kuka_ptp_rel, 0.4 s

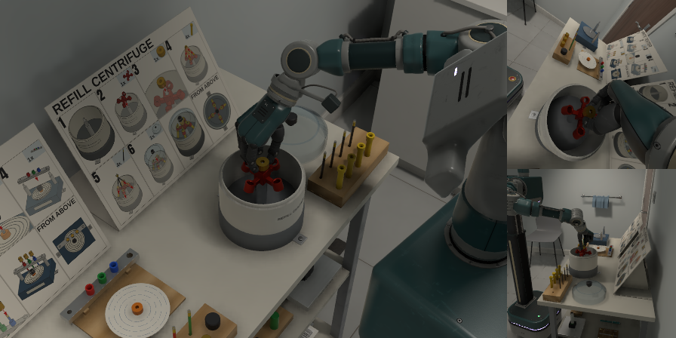R joints 83 50 -97 85 120 -56 -63, 551 -150 167, -1 0 -100, 9 100 0, 10, tips 15 28 124, 15 64 126, 6 44 72, -9 40 64, -21 39 57. Torso joints 751. Base. Camera -114 509 1169, 49 -47 -74, -68 -73 1

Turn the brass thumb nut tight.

PTP_REL {A1 10.77, A2 4.07, A3 -15.61, A4 12.92, A5 -18.09, A6 20.88, A7 42.78}
GRIP(0.0)
SET_thumb({thumb_x 1.1, thumb_y 0.9, thumb_z -0.7})
SET_middle({middle_x 0.1, middle_y 0.2, middle_z -2.6})
SET_ring({ring_x -0.4, ring_y -0.1, ring_z -4.0})
SET_little({little_x 0.7, little_y 0.6, little_z -2.5})
